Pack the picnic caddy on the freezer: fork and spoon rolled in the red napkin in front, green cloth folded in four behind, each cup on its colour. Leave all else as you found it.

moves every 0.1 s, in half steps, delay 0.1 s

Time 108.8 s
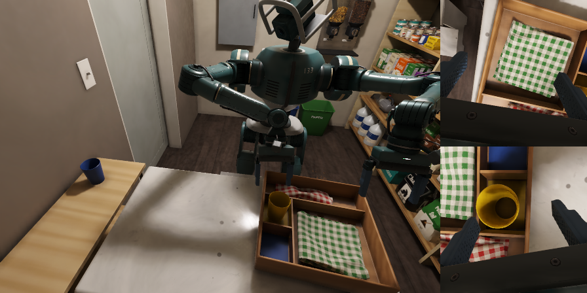C538 R545634374500588453400500501096e479569427 L611611342494593463402502519110e671565411

R412484538500516500500
R404492532500518500500e437494560
R399496526502518502500e438496566
R398500523502516502500e439508570
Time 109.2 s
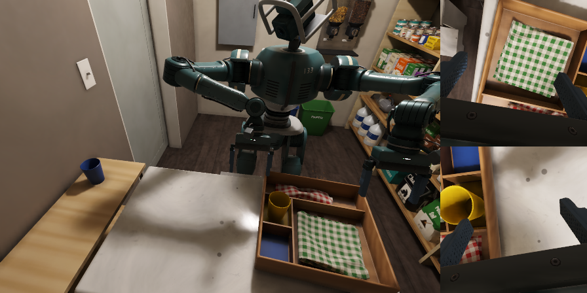C538 R525630382494588453401501514110e464566439 L611611342494593463402502519110e671565411

R398502519500516500500e443512573
R398502519500516500500
R398502521500518502500
R396502519500518502500
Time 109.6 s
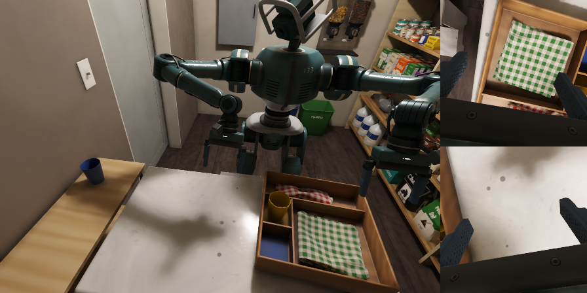C538 R499631387487588455404500528110e449570459 L611611342494593463402502519110e671565411

R398500519500516500500
R398500519500516500500
R398502519500518500500
R398502519500518502500
